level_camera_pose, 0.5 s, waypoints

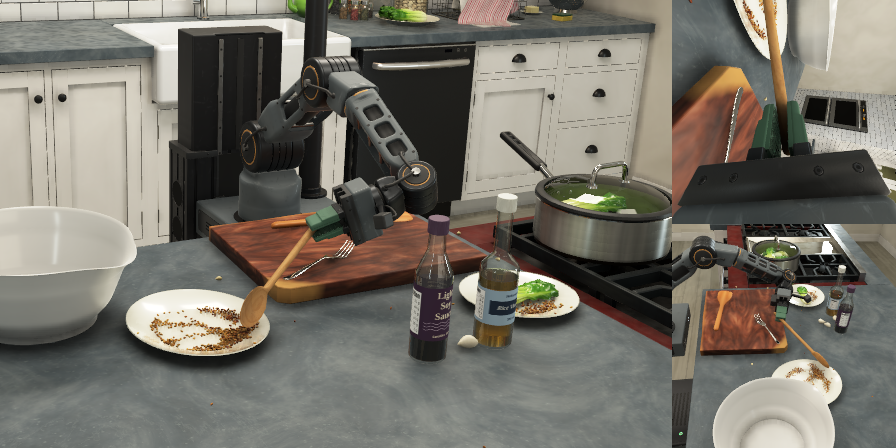R -2 596 1675, -90 34 -26, -31 -94 -16, 11. Camera 1638, 2 33 94, 100 -5 0
R499649669410534474469406484011

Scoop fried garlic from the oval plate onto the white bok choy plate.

R500654672407533484469406487000
